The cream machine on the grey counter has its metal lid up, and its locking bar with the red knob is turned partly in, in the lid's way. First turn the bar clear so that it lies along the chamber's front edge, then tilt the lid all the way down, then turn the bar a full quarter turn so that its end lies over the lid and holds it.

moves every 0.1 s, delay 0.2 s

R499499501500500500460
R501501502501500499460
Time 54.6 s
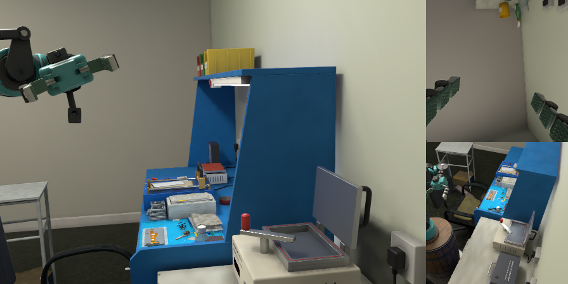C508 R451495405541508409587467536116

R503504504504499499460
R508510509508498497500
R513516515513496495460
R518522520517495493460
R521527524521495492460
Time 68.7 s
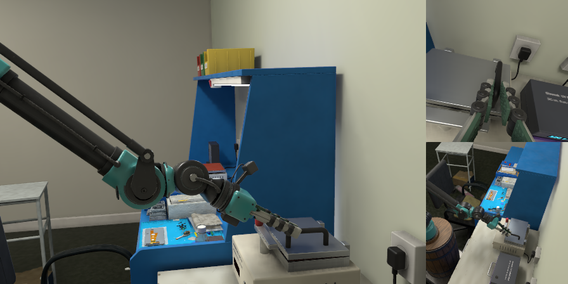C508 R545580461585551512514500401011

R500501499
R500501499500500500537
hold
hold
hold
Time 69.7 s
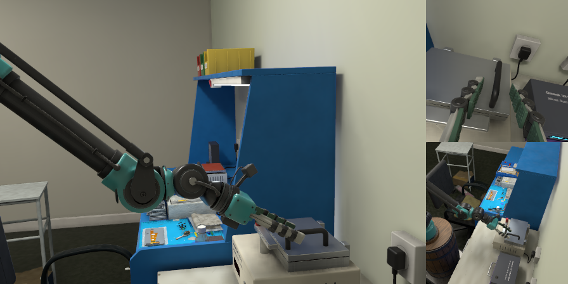C508 R545581461586550512514500401049

R497496500
R493493501500501500500
R486487505500503501500
R479482512500506501500
R473480524500511502500
R471480534500515502500
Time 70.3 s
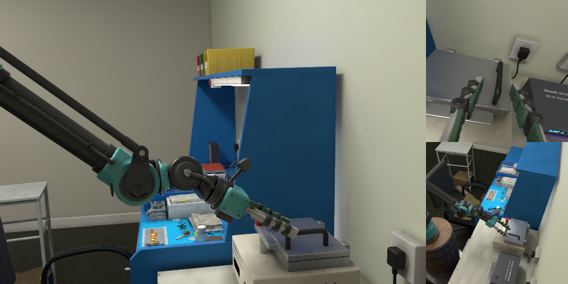C508 R541577462586551510511500401049

R474484538500518502500
R478489539500519502500
R483496539500519502500
R488502536501518502500
R495510527501515502500
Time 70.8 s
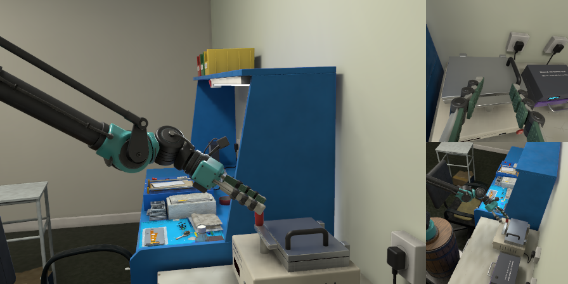C508 R527570481582554484481500402049

R501516518501512502500
R507519508501509501500
R509519501500505501500
R508514497500502501500
R505508496501501501460
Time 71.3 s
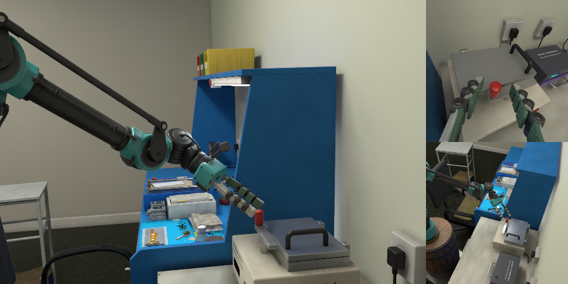C508 R527577492575557466458500409049

R502503497501500500460
R500501498500500500460
hold
R500499500500500500460
R500498500500500500464
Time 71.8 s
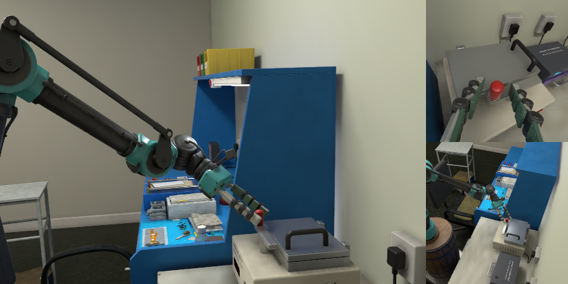C508 R529581491574557465457500410041

hold
R499498499
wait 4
R499498498
hold
hold
R497498498500496500500
R496498497500492500500
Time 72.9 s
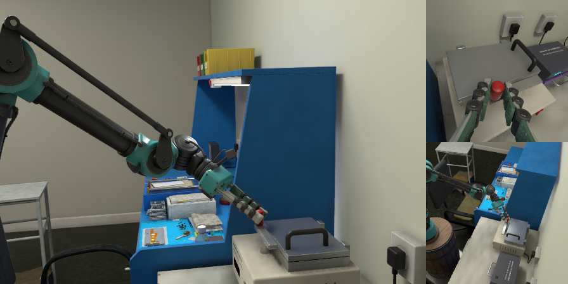C508 R530581491574557465457500410021

R494498496500488500500
R492498495500483500500
R491498494500480500500
R491498494500481500500
R491498493500482500500
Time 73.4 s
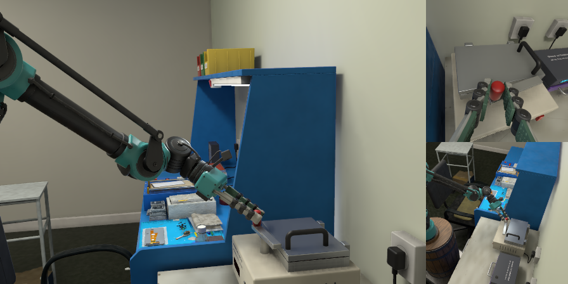C508 R528581490578557476470500405021

R492499493500482500500
R492499492500483500500
R492499492500483500500
R493500491500483501500
R493500491500483501500
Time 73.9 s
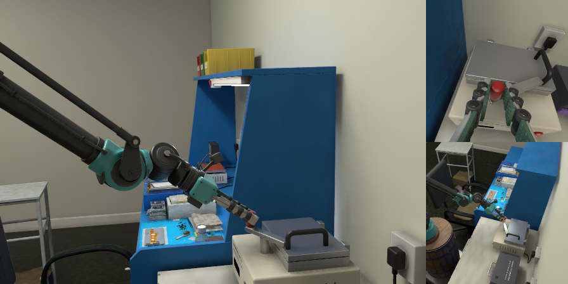C508 R524581488582557507509500400021

R494500491499483500500
R494500490499483500500
R495501490499484501500
R495501490499484501500
R496501490499483501500
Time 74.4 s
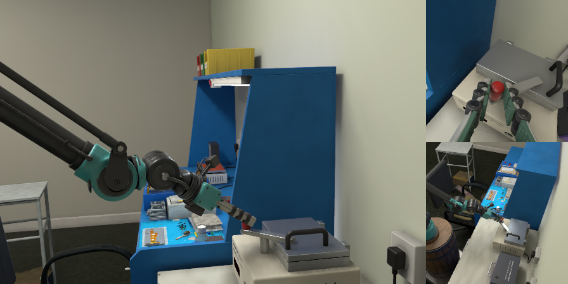C508 R521581484572557540548501412021

R496501489499483501500
R497501489499483501500
R498501489499482500500
R498501489498482500500
R499501490498483501500
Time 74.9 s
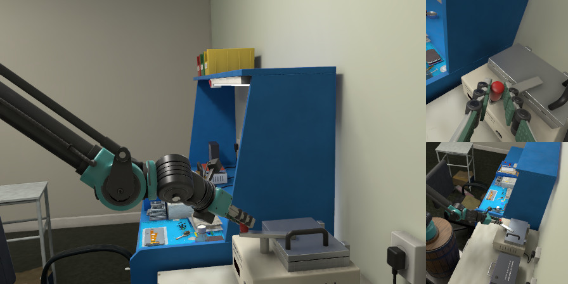C508 R520580479554556563576501434021

R499501491498486501500
R499501492498489500500
R499501494499493500500
R499501494499494500527
R499501495498496500500
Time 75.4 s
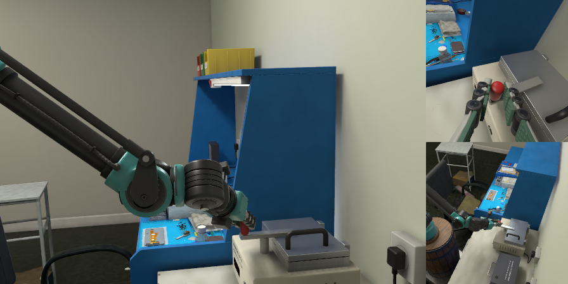C508 R520580475533556576592501460021

hold
R499501496498499500500
hold
hold
R499499500
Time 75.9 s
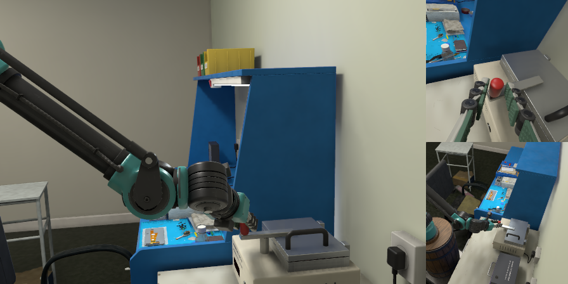C508 R520581474531556577593500463035

hold
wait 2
R499498500
R499498501
hold
R499499501
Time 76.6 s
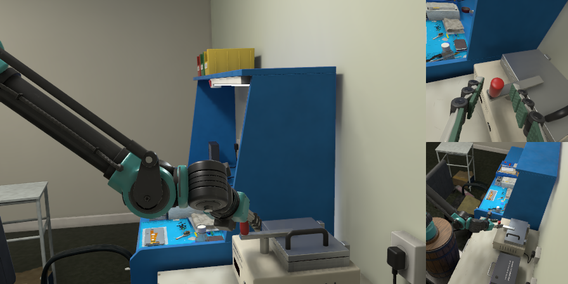C508 R520581474530557576593500463048

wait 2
R498496497
R496492492500501500500
R492486485500504500500
R487479480500507500500
R482473477500510500500
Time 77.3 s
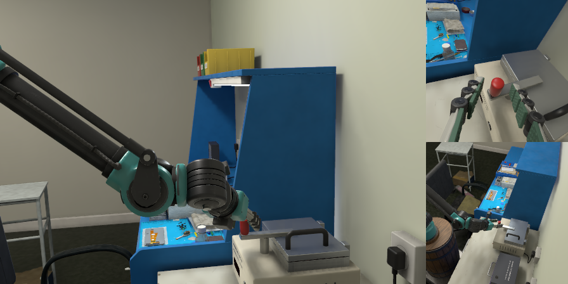C508 R519580473531557576593500463048

R479470477500512500500
R479471480500510500500
R481474485500507500500
R487481490
R492488495
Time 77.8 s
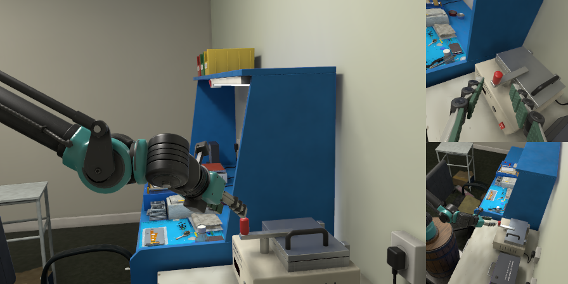C508 R510566461543557570585500448048

R497494498
hold
hold
hold
hold
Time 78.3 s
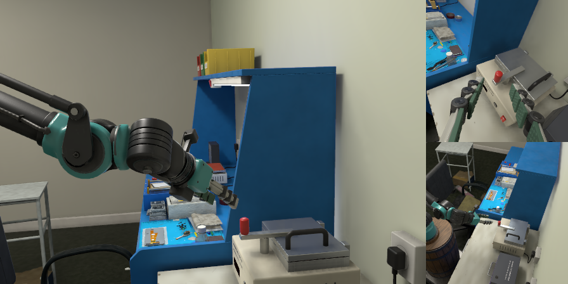C508 R507561458545557569584500445048

hold
R499500500
hold
hold
hold
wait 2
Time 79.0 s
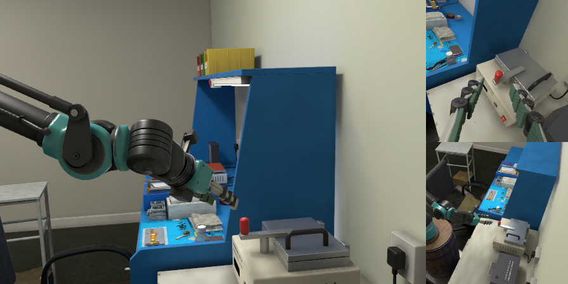C508 R506561458545557569584500445048

hold
hold
hold
hold
hold
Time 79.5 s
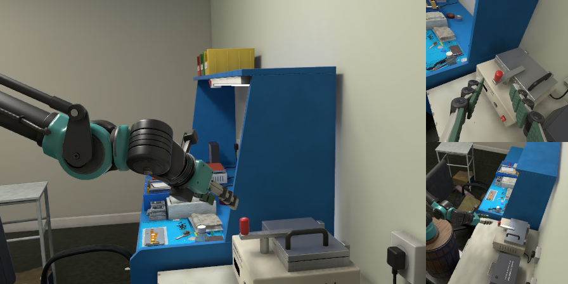C508 R506561458545557569584500445048

done
